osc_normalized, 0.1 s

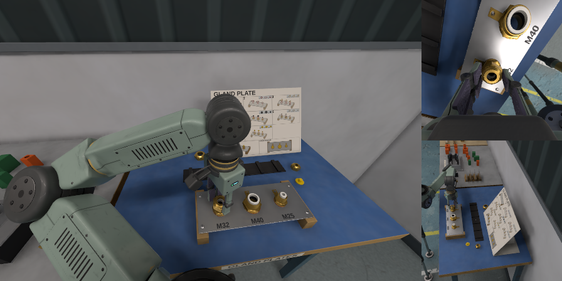R 452 -65 969, 0 0 -100, -92 -40 0, 39. Base. Camera 243 -11 1323, 81 -11 -58, -13 -99 0

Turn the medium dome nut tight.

[0.000, 0.000, 0.000, 0.006, -0.002, 0.081, 0.17, 0.000, 0.000, 0.000]
